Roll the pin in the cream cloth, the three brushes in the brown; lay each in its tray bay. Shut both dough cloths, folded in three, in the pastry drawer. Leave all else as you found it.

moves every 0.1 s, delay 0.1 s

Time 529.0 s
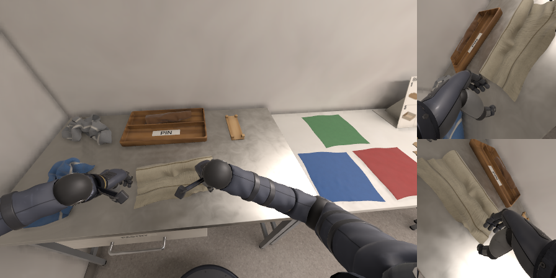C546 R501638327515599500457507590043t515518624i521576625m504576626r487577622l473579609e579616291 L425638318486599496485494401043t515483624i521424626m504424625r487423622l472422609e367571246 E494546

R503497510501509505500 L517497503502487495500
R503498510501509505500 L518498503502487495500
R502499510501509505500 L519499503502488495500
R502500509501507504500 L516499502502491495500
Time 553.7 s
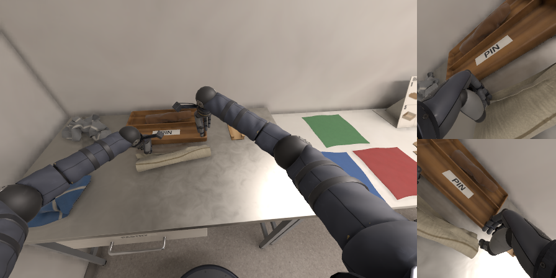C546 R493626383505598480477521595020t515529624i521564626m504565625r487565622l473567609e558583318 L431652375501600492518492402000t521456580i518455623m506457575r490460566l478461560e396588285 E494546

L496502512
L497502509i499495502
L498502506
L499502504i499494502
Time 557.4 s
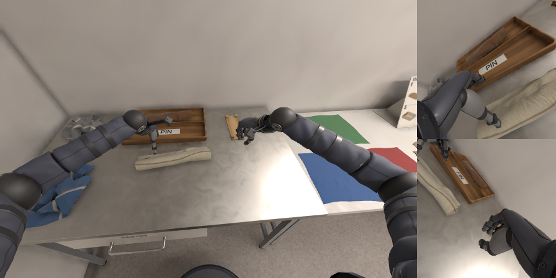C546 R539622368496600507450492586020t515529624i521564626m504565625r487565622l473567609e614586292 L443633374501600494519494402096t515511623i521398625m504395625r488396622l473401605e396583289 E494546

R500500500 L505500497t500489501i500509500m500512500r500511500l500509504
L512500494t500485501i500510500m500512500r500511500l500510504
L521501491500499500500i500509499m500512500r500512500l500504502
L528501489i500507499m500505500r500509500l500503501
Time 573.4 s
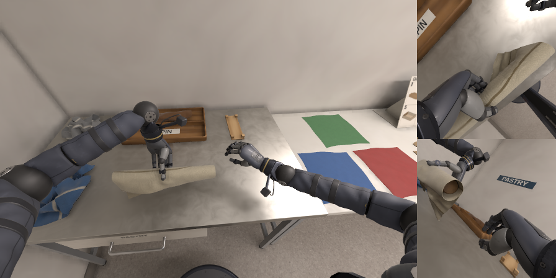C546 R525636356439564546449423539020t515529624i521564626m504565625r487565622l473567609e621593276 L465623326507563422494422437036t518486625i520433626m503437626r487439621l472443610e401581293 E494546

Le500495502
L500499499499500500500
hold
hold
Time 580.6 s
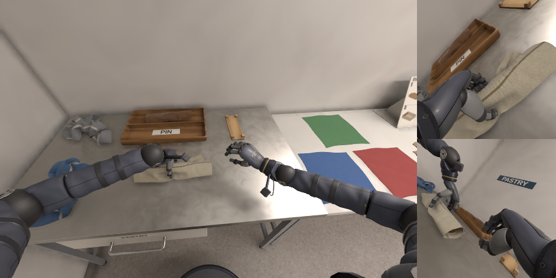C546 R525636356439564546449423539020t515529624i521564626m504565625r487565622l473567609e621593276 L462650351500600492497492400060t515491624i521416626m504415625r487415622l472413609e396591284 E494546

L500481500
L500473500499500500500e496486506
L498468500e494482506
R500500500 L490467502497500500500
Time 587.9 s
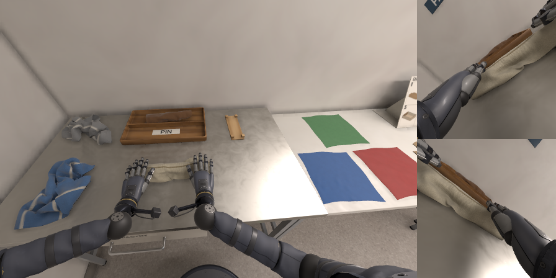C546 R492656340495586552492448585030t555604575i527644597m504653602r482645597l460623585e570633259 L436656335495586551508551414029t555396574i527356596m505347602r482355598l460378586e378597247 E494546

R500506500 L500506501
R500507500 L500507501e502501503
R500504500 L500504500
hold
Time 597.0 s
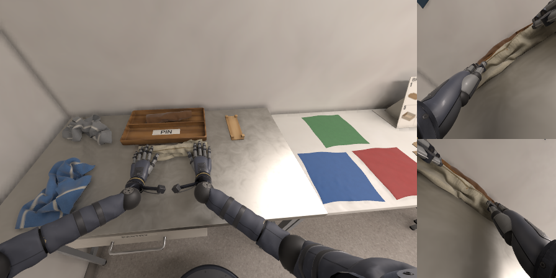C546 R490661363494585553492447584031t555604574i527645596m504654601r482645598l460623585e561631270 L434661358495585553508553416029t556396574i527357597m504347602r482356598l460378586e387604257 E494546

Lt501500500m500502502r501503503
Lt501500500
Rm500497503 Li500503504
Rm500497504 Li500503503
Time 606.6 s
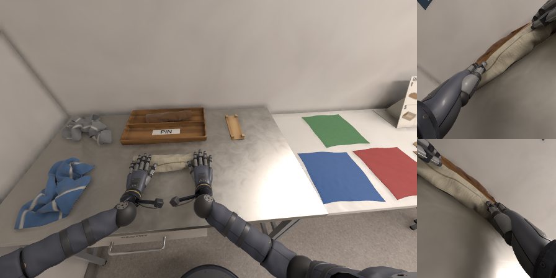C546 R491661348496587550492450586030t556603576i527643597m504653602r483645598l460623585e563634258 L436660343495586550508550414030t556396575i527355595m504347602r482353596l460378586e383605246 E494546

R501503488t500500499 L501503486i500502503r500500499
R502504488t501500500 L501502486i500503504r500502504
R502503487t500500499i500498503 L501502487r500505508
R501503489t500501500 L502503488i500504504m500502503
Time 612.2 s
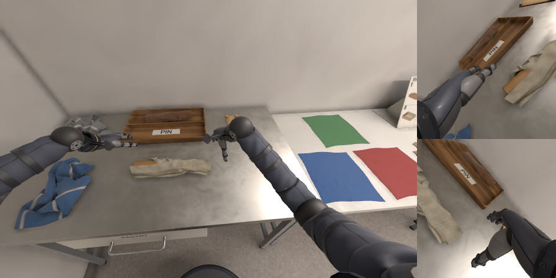C546 R514631363501600499465502594096t516488623i521606624m504607625r488607621l471605602e574617291 L412630353500600498482498402044t575423592i524369609m504359613r483361603l461378587e371574259 E494546

Lt448560514i499514507m500520505r502517509l508513511
Lt467531500r501514506
Lt489513497i500503501m500504501r501508503
Lt492505498l501502502
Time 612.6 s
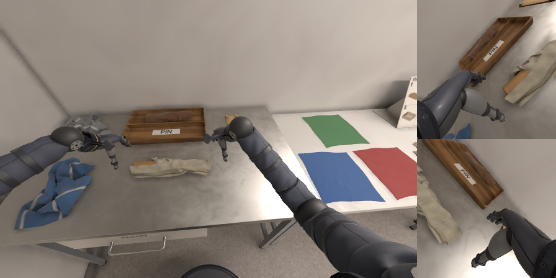C546 R514631363501600499465502594096t516488623i521606624m504607625r488607621l471605602e574617291 L412630353500600498482498402096t523507625i521393624m504393625r487387619l471393600e371574259 E494546

Ll501502502
R497500499t499512501i500487501m500492500r500491500l501494503 Lt496488501i500512501m500508500r500508500l501506504
R491500497501501500500t499517501i500483501m500488500r500487500l501491505 L498499500t498483501i500517501m500512500r500512500l501509505
R483500494502503500500t500515501i500485501m500488500r500487500 L496498499500501500500t499484501i500515501m500512500r500512500l501509505
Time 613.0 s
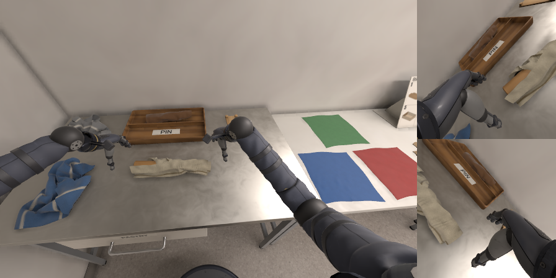C546 R514631363501600499465502594096t515490624i521602624m504605625r488605621l472604603e574617291 L412630353500600498482498402096t516509623i521398625m504395625r488395622l472397603e371574259 E494546

R475500490502504501500t500513500i500486500m500488500r500487500l500494503 L494497498501502500500t499489500i500506500m500512500r500512500l501509504
R471499488503504501500t500513500i500487500m500488500r500487500l500491503e485503500 L492496498t500498500m500507500r500509500l500508503
R469500488503504501500t500513500i500488500m500488500r500487500l500490502e491497506 L492495497500502500500t500491500i500506500m500501500r500508500l500507502
R470500489503504501500t500511500i500489500m500488500r500488500l500489501e494492511 L492494497t500498500i500503500m500502500r500502500l500504501
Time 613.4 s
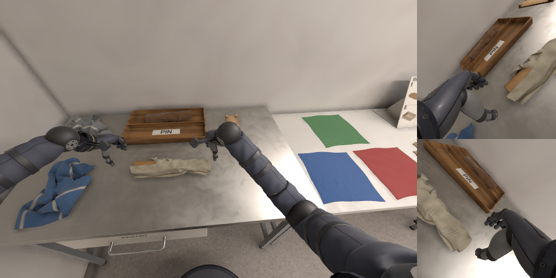C546 R504631359500600502470498595060t515510624i521581625m504588625r488587621l472593608e568619290 L410629353500600499480499402066t515493624i521412625m504411625r488411622l473409608e371573257 E494546

R471500489503505501500t500509500i500496500m500488500r500488500l500487500e489495508 L492495497501502500500t500494500i500503500r500502500l500502500
R472500488503505501500t500502500i500496500m500489500r500495500l500488500e482501502 L492495497501502500500t501487499i500507500m500507500
R471501487503504501500t500502500m500495500r500496500l500494500e478503498 L491494496500502500500t500501500i500501500m499500500
R471501487503504501500i500499500m499500500l500496500 L490493496500502500500t500505500i500499500m500502500
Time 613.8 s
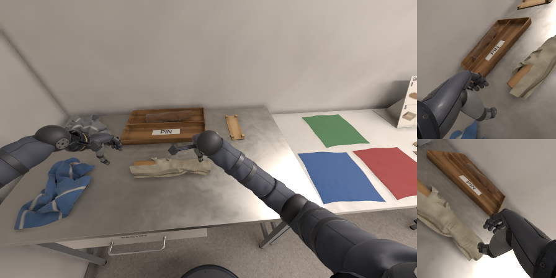C546 R491631354499600507477493597036t515521624i521572625m504573625r488573621l472576609e563617293 L406627351500600500477500403055t515485624i521417625m504414625r488414622l473413609e369571254 E494546

R472501487503505501500t501510498i500495499m500499499 L490494496501502500500
R473503487503505501500t500501500i500499500m500499500 L490494496500503500500t500504500
R473506488503506500500t500508498i500496499m500496499 L490493496500504500500
R473509488503507500500t499497501i500502501m500499501e477500497 L489492496500504500500
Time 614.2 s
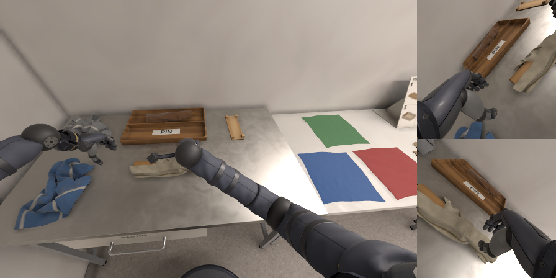C546 R478631349498599511484488598028t516527624i521568625m504571625r488571621l472573609e552618291 L402624350500600500474500404059t515490624i521416625m504415625r488415622l472413609e368569252 E494546

R473512487503507501500e482495504 L488492494500504500500
R476513488503507501500e487491508 L489492495500504500500
R482511491502505500500t500498500e489491508 L491493496
R490507495501503500500e493493506 L495496497500501500500
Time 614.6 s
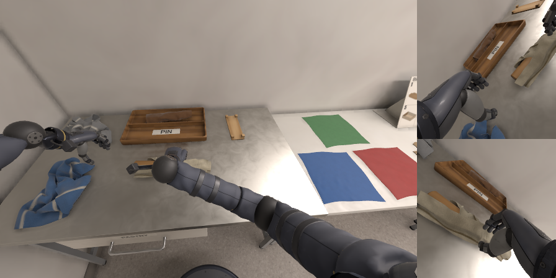C546 R467636344499599516495484599031t515524624i521570626m504570626r488571621l472573609e544617292 L397621348500600500468500405059t515490624i521416625m504415625r488415622l472413609e367567249 E494546

R496503497e497497503
hold
R500500500500500500500
hold
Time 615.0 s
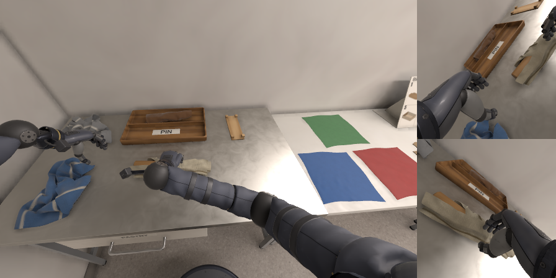C546 R464638342500599517498483599032t515523624i521570626m504570626r488571621l472573609e542615293 L395620347500600500467500406059t515490624i521416625m504415625r488415622l472413609e366566248 E494546

hold
hold
R501500500
L500499500
hold
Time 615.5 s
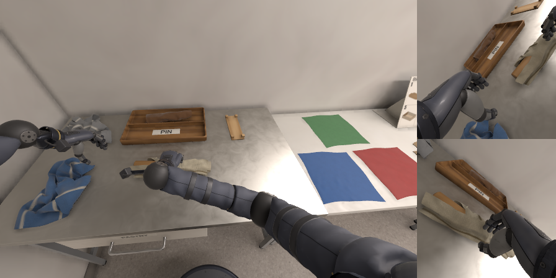C546 R464638342500599517498483598032t515523624i521570626m504570626r488571621l472573609e542615293 L395620347500600500467500406059t515490624i521416625m504415625r488415622l472413609e366566248 E494546

hold
R497501499e499498502 L500500500
R494503499e497495504
R492504500e495494505
R490506500e494494505
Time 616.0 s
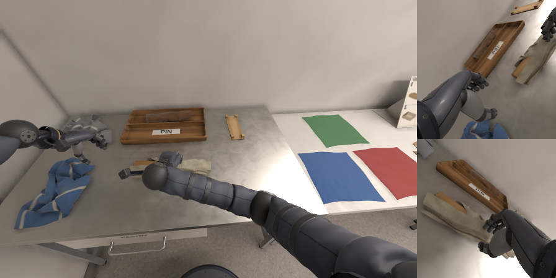C546 R462639342500599517498483598032t515523624i521570626m504570626r488571621l472573609e541614294 L395619347500600500467500406059t515490624i521416625m504415625r488415622l472413609e366566248 E494546

R490507499e494495504
R492507499e495495503
R495507499e498496503
R497509499e499496503
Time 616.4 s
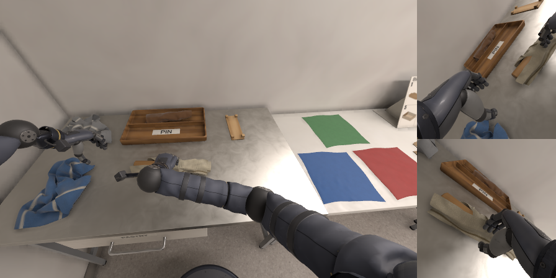C546 R459642342500599517498483598032t515523624i521570626m504570626r488571621l472573609e539611296 L395619347500600500467500406059t515490624i521416625m504415625r488415622l472413609e366566248 E494546

R498510500499500500500e500497504
R498510500e500497504
R499511501498500501500e501497503
R500512501m500501500e501497503
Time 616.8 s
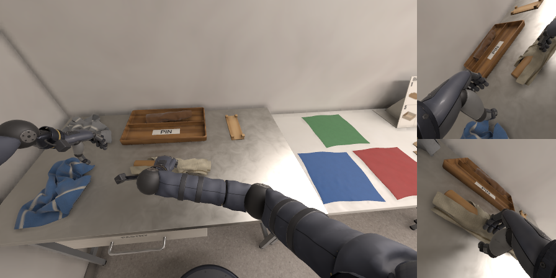C546 R457646342500599517498483599031t515523624i521570626m504570626r488571621l472573609e538610298 L395619347500600500467500406059t515490624i521416625m504415625r488415622l472413609e366566248 E494546

R501511501498500500500e501497503
R500508500e500497503
Re500498502
R500501500
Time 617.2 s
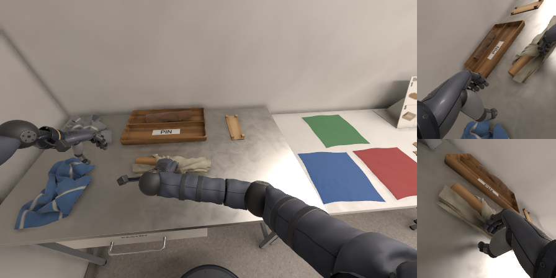C546 R457651342500599514498486599031t515523624i521570626m504570625r488571621l472573609e538609299 L395620347500600500467500406059t515490624i521416625m504415625r488415622l472413609e366566248 E494546

hold
Rm500501499
Rt500503501i500495500m500496500r500496500l500496500
Rt500504500i500494500l500495500
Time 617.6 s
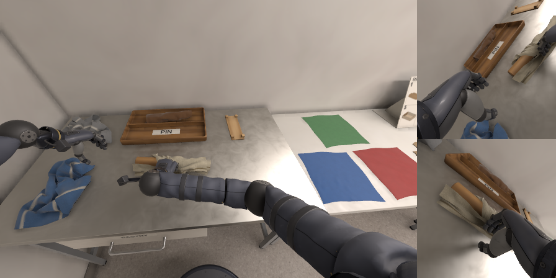C546 R457651342500599514498486599031t515523624i521570626m504570625r488571621l472572609e539608299 L395620347500600500467500406059t515490624i521416625m504415625r488415622l472413609e366566248 E494546

Rt500505500i500494499m500496500r500495500l500495500
Rt500506500i500494500m500495500r500495500l500495500
Ri500494500m500495500l500495500
Rt500504500m500495500r500496500l501495500
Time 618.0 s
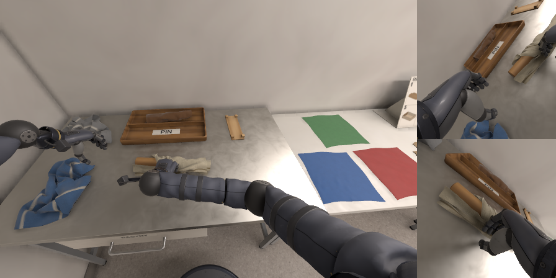C546 R457651342500599514498486599019t515529625i521562626m504564625r488565621l472566609e539609299 L395620347500600500467500406059t515490624i521416625m504415625r488415622l472413609e366566248 E494546

Rt500505500i500494500m500495500r500496500l501495500
Rt500505500i500494500m500495500r500496500l500495500
Rt500505500i500494500m500495500r500495500l500495500
Rt500505500i500493500m500495500r500495500l500495500
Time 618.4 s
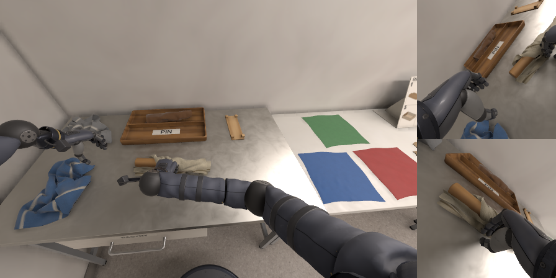C546 R457651342500599514498486599007t515535625i521555626m504558625r488560621l472559609e539609299 L395620347500600500467500406059t515490624i521416625m504415625r488415622l472413609e366566248 E494546

Rt500505500i500494499m500495500r500495500l500495500
Rt500505500i500494499m500495500r500495500l500495500
Rt500506500m500495500r500495500l500495500
Rt500507500m500495500r500495500l500495500
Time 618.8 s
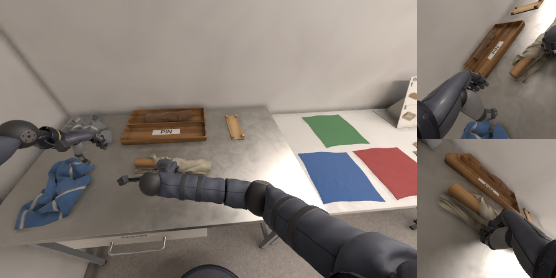C546 R457651342500599514498486599000t515539625i521550626m504551626r488554622l472553609e539609299 L395620347500600500467500406059t515490624i521416625m504415625r488415622l472413609e366566248 E494546

Rt500508499m500496500r500495500
Rt501508497i500496499m500498499r500495500
Rt502519493i499491496m500495497r500497500
Rt503529488i498485493m501492495
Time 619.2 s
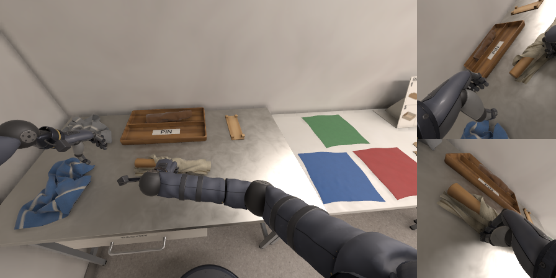C546 R457651342500599514498486599000t514541626i522550626m504548626r488548622l472549609e539609299 L395620347500600500467500406059t515490624i521416625m504415625r488415622l472413609e366566248 E494546

Rt504534484i497481491m501490495
R500497498
R501494496t505531485e501494506
R501491494t505528486e502490510
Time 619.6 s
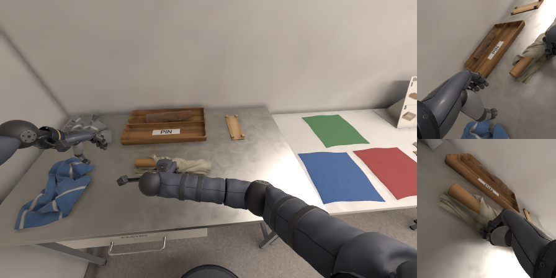C546 R457650341499599514498486599000t513548624i522550626m502547625r488547622l472549609e539609299 L395620347500600500467500406059t515490624i521416625m504415625r488415622l472413609e366566248 E494546

R501490492e502488511
R501490490498500500500e501487511
R502490490497500500500e501486512
R502491490497500500500t502495501i499500500m502504500r500504500l501504500e501487511
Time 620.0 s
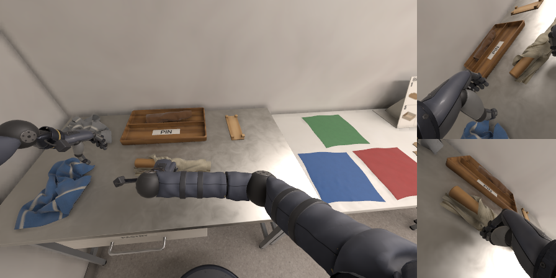C546 R457646337499599513498487599000t513548624i522550626m502547625r488547622l472549609e540604304 L395620347500600500467500406059t515490624i521416625m504415625r488415622l472413609e366566248 E494546

R502491489497500499500t501494500i499501500e500491507
R502491488496500499500m501503500l500503500e500496503
R502492488496500500500t500498499e501494504
R502493488496500500500t501503499i501500500e501490507
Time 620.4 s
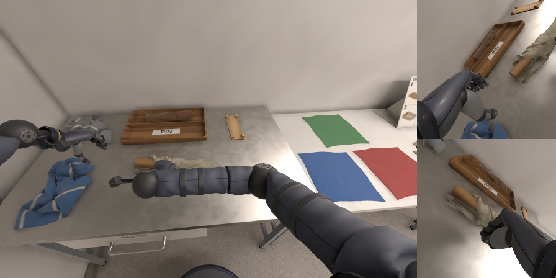C546 R458642332500600507498493600000t513541624i521550625m504550625r488551622l473552609e540599307 L395619347500600500467500406059t515490624i521416625m504415625r488415622l472413609e366566248 E494546

R503493487497500500500t501505499i501500500m500499500e501493505
R503494486497500500500e501499501
R503495486496500500500t501503499i500501500e501501499
R502496488t501502499i500502500e500499501
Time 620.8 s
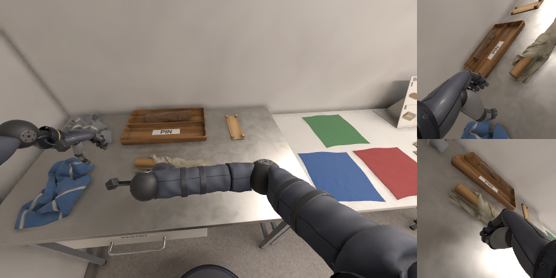C546 R459639326500600503498497600000t513542624i522549625m504550626r488551622l472553609e541597309 L395619347500600500467500406059t515490624i521416625m504415625r488415622l472413609e366566248 E494546

R501497491498500500500e500496503
R501499495t501503499e500496502
Rt501504499
hold
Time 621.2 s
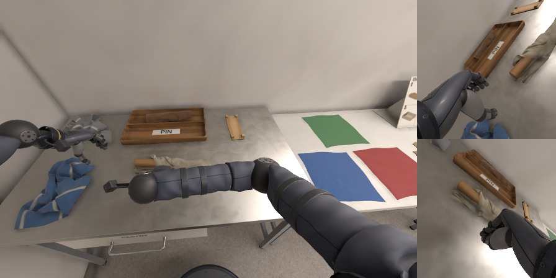C546 R460638323500600500498500600000t513541624i522548625m504550625r488551622l472553609e541596309 L395620347500600500467500406059t515490624i521416625m504415625r488415622l472413609e366566248 E494546

hold
Rt501503499
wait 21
Ri501503501
hold
hold
R505497503t501502499i501503501r500501500l500501500 L502500501t500499500r500502500l500502500
R511495506t500491501i502513503m500510502r499510502l498510502 L503501502500499500500t500495500i500503500m500501500
